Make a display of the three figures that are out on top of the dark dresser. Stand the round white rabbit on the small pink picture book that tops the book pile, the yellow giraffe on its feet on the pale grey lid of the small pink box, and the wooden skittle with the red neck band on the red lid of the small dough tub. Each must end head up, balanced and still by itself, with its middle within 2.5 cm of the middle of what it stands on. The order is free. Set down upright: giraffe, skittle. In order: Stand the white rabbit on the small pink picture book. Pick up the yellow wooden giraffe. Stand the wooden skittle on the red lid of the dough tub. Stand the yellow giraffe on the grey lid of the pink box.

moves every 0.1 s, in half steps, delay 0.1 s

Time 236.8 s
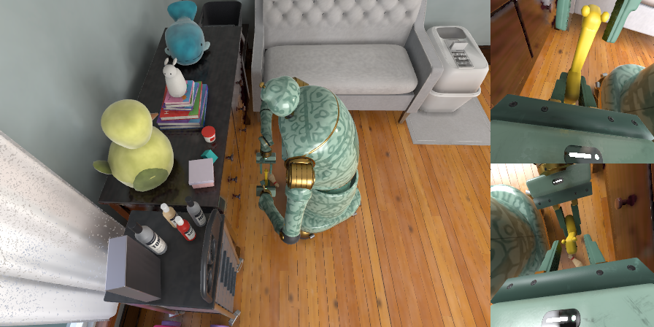C558 R503852456498593464400500506044e511792549 L505871452505548588600500494021e527806348

hold
hold
hold
R503500501500500500460
R503500501500500500460
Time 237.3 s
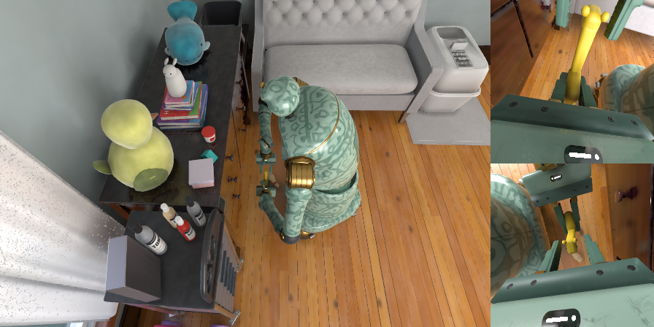C558 R503851456498596472400500506044e507794543 L505871452505548588600500494021e527806348

R500500500500500500460
R500498500500500500482
R500498500
hold
hold
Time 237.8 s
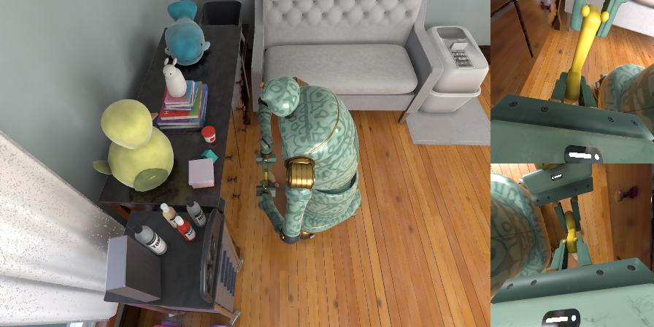C558 R503851456498596472400500506017e507794543 L505871452505548588600500494022e527806348

hold
hold
L502500499500500500540
hold
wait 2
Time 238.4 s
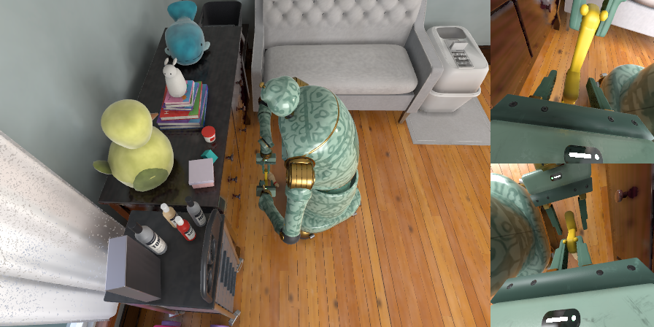C558 R503851456498596472400500506017e507794543 L505871452505548588600500494062e527806348

L499490487499500503504
L498474466
R503500516 L496468443500502500508
R503500545 L493474426497502499500
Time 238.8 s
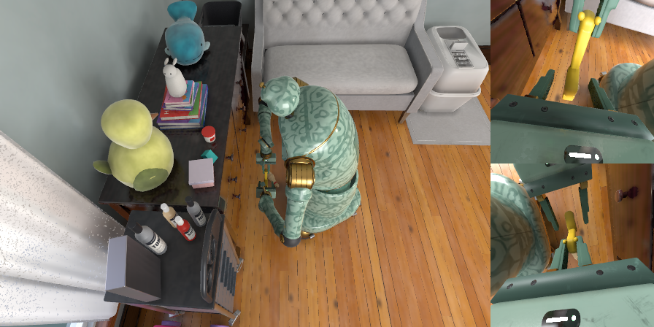C558 R503851456498596472400500506017e507794543 L504867447505548587600501494073e527804344

R508502567500498500500 L490494423490504502509
R512508576500494500500 L487522431480510505500
R518520564500486500500 L484542446471514504507
R526538543498478501500 L481552458469514505500
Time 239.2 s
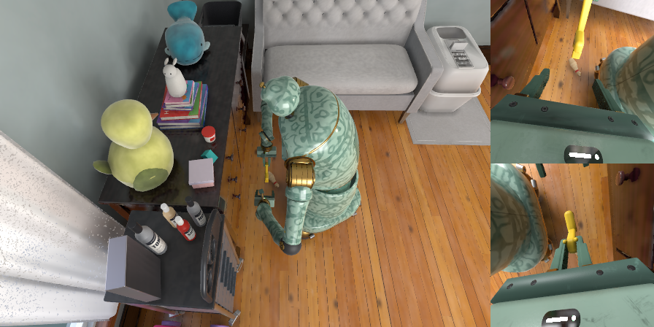C558 R505853471499596472400500502017e513787555 L502869432509558581599501488089e525797334

R532550527498472501500 L481556467468514506506
R535554519497470499500 L484558474468514506500
R534556513497470499500 L484556479469514505504
R534560511498470501500 L486554482471512504500
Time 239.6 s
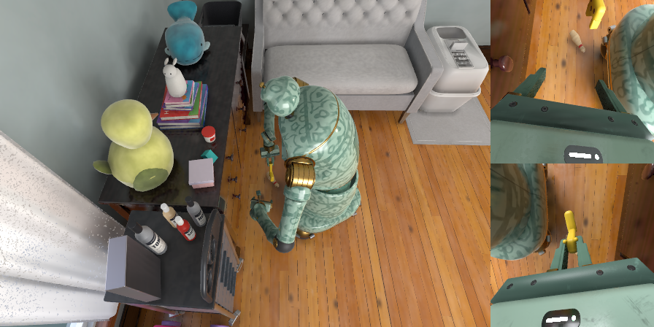C558 R512864477506596471402500481017e517785559 L498882425514575564597501477100e519797336

R535564510500470500500 L488538488479508503500
R538568511500470500500 L498516495490504502500
R538576511498470501500e494520476
R538588511497472499500
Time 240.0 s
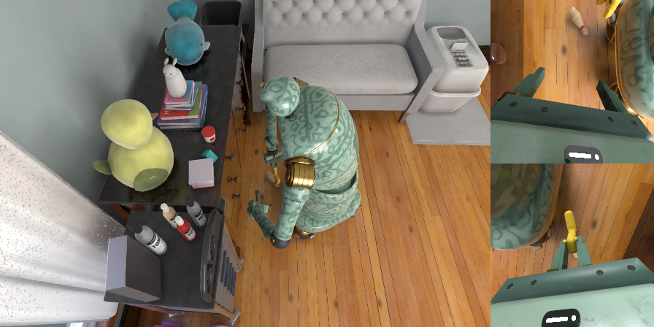C558 R520879479512595473409500459017e518789556 L497888423516583554596500472099e515800341

R534594511497480499500 L500500500
R536594508499490498500
R534590507
R526580504
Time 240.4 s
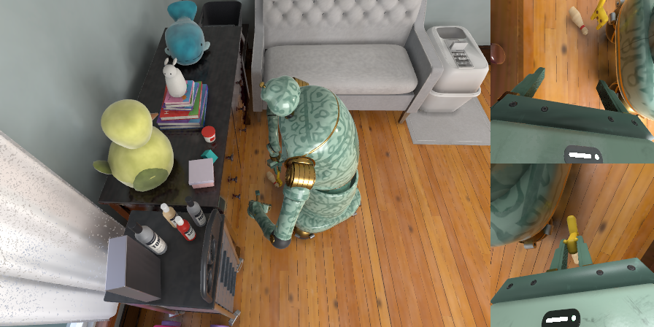C558 R525899482514595473414498449018e519795549 L497888423515583554596500472099e515800341

R519568503
R516558502
R513546501
R511536500
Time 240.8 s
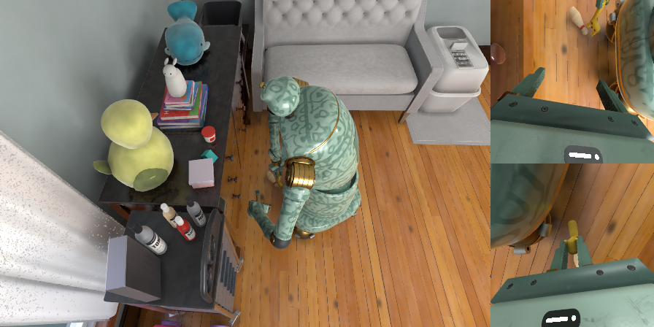C558 R528914483515595473415499448018e520802540 L497888423515583554596500472099e515800341

R505524498
hold
hold
hold
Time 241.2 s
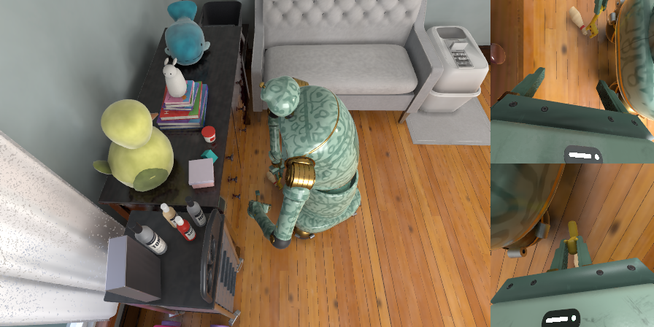C558 R528918483515595473415499448017e520804536 L497888423515583554596500472099e515800341

hold
R483486512
R462474523501498497500
R459470521499490498500
R474476511500480500500
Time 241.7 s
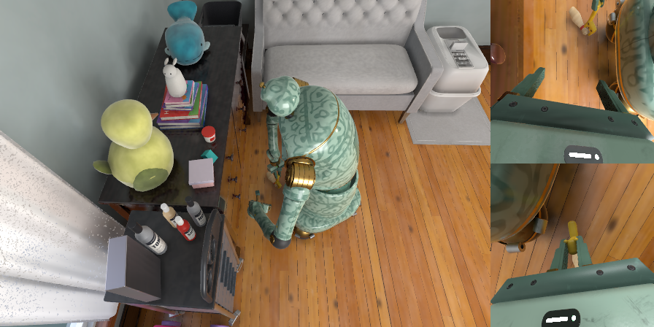C558 R525917485515595473415499448017e516802538 L497888423515583554596500472099e515800341

R487484506498472501500
R494490501498468501500
R497492499498466501500
R500494500498466501500e485496491
